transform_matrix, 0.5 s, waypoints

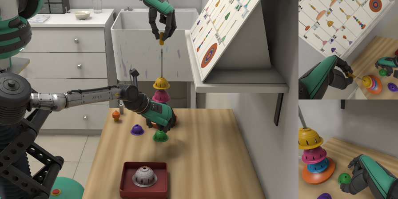R 585 -109 54, 0 43 -90, 100 0 0, 35, tips 15 12 125, 15 82 125, 6 43 74, -10 40 66, -21 39 60. L 586 8 331, 1 1 -100, -97 26 0, 8, tips 15 -34 124, 24 -56 126, 6 -58 126, -10 -42 56, -22 -42 51. Base. Camera 590 -1102 653, -4 89 -45, 100 4 -1
right matrix: 0.003 1.000 -0.002 0.585 0.902 -0.002 0.431 -0.109 0.431 -0.003 -0.902 0.054; gripper: 0.035; thumb: 0.015 0.012 0.125; index: 0.015 0.082 0.125; middle: 0.006 0.043 0.074; ring: -0.010 0.040 0.066; little: -0.021 0.039 0.060
left matrix: -0.262 -0.965 0.007 0.586 -0.965 0.262 0.009 0.008 -0.011 -0.004 -1.000 0.331; gripper: 0.008; thumb: 0.015 -0.034 0.124; index: 0.024 -0.056 0.126; middle: 0.006 -0.058 0.126; ring: -0.010 -0.042 0.056; little: -0.022 -0.042 0.051
base: 0.000 0.000 0.000

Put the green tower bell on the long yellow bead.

right matrix: 0.003 1.000 -0.002 0.586 0.902 -0.002 0.431 -0.109 0.431 -0.003 -0.902 0.054; middle: 0.006 0.043 0.075; ring: -0.010 0.040 0.067; little: -0.021 0.040 0.059
left matrix: -0.261 -0.965 0.007 0.588 -0.965 0.261 0.009 0.006 -0.010 -0.005 -1.000 0.318; gripper: 0.000; thumb: 0.016 -0.045 0.121; index: 0.023 -0.050 0.123; middle: 0.005 -0.053 0.123; ring: -0.010 -0.042 0.057; little: -0.021 -0.041 0.051
